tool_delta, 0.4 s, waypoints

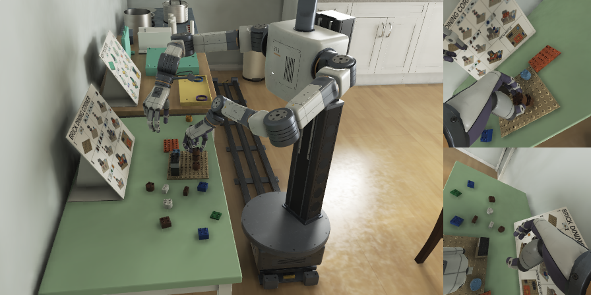R -206 716 1283, 0 100 0, -39 0 -92, 53, tips 15 13 124, 24 81 126, 6 81 125, -10 40 66, -22 39 59. L -81 858 1342, 0 100 -1, 100 0 5, 24, tips 15 -27 124, 23 -66 125, 7 -67 125, -10 -43 56, -22 -42 51. Base. Camera 918, 1 53 85, 100 -3 0

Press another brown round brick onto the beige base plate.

R500501499500500500499t500500500i500500500m500500500r500500499l500500500 L503499505500500500486t502478493i499511497m499512495r500500500l500500500 B500500500
